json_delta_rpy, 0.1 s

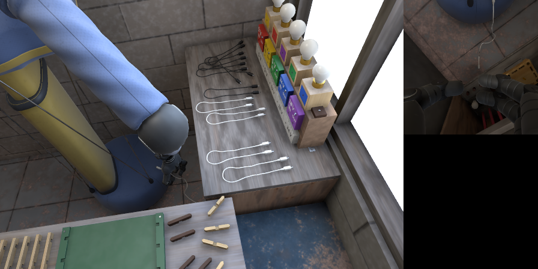R 285 -384 484, 0 -1 -100, 81 58 0, 20, tips 0 -22 159, 15 20 160, -15 20 160. Camera 297 -1047 1683, 14 57 -81, 93 -36 -10

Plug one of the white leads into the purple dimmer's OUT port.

{"arm": {"position": {"x": 2.0, "y": 0.3, "z": -11.4}, "rotation": {"roll": -0.2, "pitch": -0.1, "yaw": 0.9}}}
